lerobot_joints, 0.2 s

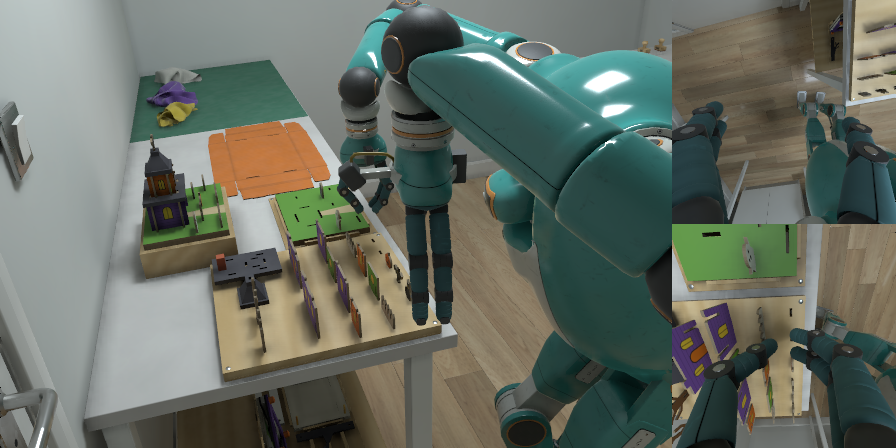R joints 110 80 -86 131 -82 77 59, 381 -202 94, -1 1 -100, -97 -26 1, 13, tips 0 -16 145, 12 15 147, -12 14 147. L joints 92 101 -34 127 -57 107 -32, 329 308 272, 0 0 -100, 0 -100 0, 126, tips 0 75 145, 12 -74 147, -12 -74 147. Torso joints 426. Base. Camera 392 857 631, 4 -88 -48, -100 -1 -7
{"right_j1.pos": 110.1, "right_j2.pos": 79.6, "right_j3.pos": -86.0, "right_j4.pos": 130.6, "right_j5.pos": -82.2, "right_j6.pos": 77.1, "right_j7.pos": 58.9, "right_grip.pos": 10, "right_thumb_x.pos": 0.0, "right_thumb_y.pos": -15.8, "right_thumb_z.pos": 145.5, "right_index_x.pos": 11.5, "right_index_y.pos": 14.5, "right_index_z.pos": 146.7, "right_middle_x.pos": -11.5, "right_middle_y.pos": 14.4, "right_middle_z.pos": 146.9, "left_j1.pos": 91.7, "left_j2.pos": 100.6, "left_j3.pos": -34.2, "left_j4.pos": 126.5, "left_j5.pos": -57.4, "left_j6.pos": 107.2, "left_j7.pos": -31.6, "left_grip.pos": 100, "left_thumb_x.pos": 0.0, "left_thumb_y.pos": 75.1, "left_thumb_z.pos": 145.4, "left_index_x.pos": 11.5, "left_index_y.pos": -74.0, "left_index_z.pos": 146.6, "left_middle_x.pos": -11.5, "left_middle_y.pos": -74.0, "left_middle_z.pos": 146.6, "t1.pos": 425.5, "forward.pos": 0.0, "left.pos": 0.0, "turn_left.pos": 0.0}

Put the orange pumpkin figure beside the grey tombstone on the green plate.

{"right_j1.pos": 110.5, "right_j2.pos": 71.7, "right_j3.pos": -86.1, "right_j4.pos": 132.9, "right_j5.pos": -84.5, "right_j6.pos": 76.4, "right_j7.pos": 69.8, "right_grip.pos": 10, "right_thumb_x.pos": 0.0, "right_thumb_y.pos": -15.1, "right_thumb_z.pos": 145.5, "right_index_x.pos": 11.5, "right_index_y.pos": 14.6, "right_index_z.pos": 146.6, "right_middle_x.pos": -11.5, "right_middle_y.pos": 13.7, "right_middle_z.pos": 146.9, "left_j1.pos": 91.4, "left_j2.pos": 100.6, "left_j3.pos": -34.4, "left_j4.pos": 126.6, "left_j5.pos": -57.5, "left_j6.pos": 106.9, "left_j7.pos": -31.7, "left_grip.pos": 100, "left_thumb_x.pos": 0.0, "left_thumb_y.pos": 75.1, "left_thumb_z.pos": 145.4, "left_index_x.pos": 11.5, "left_index_y.pos": -74.0, "left_index_z.pos": 146.6, "left_middle_x.pos": -11.5, "left_middle_y.pos": -74.0, "left_middle_z.pos": 146.5, "t1.pos": 426.7, "forward.pos": -0.2, "left.pos": -0.2, "turn_left.pos": 0.0}
